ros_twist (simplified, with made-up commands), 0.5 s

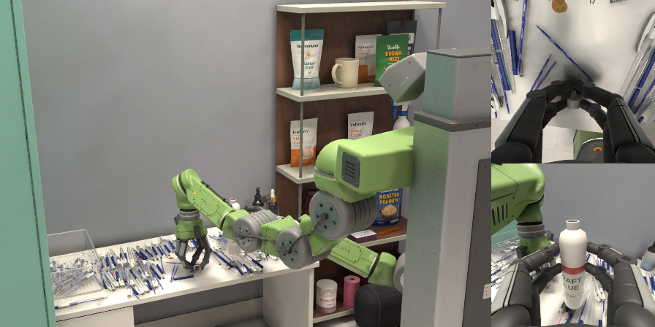R 599 248 160, 89 45 -9, 45 -89 1, 34, tips 19 -24 146, 18 26 146, -18 25 146, -18 -24 146. L 625 378 19, -7 -1 -100, 17 -98 0, 0, tips 18 8 146, 18 -5 146, -18 -16 146, -18 18 146. Camera -1031 901 867, 88 -37 -29, -39 -92 -1

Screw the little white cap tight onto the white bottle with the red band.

right_twist: {linear: {x: 0.000, y: 0.000, z: 0.000}, angular: {x: 0.00, y: 0.00, z: 0.00}}
right_gripper: {position: 0.019}
right_thumb: {thumb_x: 0.000, thumb_y: 0.000, thumb_z: 0.000}
right_index: {index_x: 0.000, index_y: 0.000, index_z: 0.000}
right_middle: {middle_x: 0.000, middle_y: 0.000, middle_z: 0.000}
right_ring: {ring_x: 0.000, ring_y: 0.000, ring_z: 0.000}
left_twist: {linear: {x: 0.001, y: -0.001, z: 0.025}, angular: {x: 0.00, y: -0.04, z: -0.03}}
left_gripper: {position: 0.000}
left_thumb: {thumb_x: 0.000, thumb_y: 0.000, thumb_z: 0.000}
left_index: {index_x: 0.000, index_y: 0.000, index_z: 0.000}
left_middle: {middle_x: 0.000, middle_y: 0.000, middle_z: 0.000}
left_ring: {ring_x: 0.000, ring_y: 0.000, ring_z: 0.000}
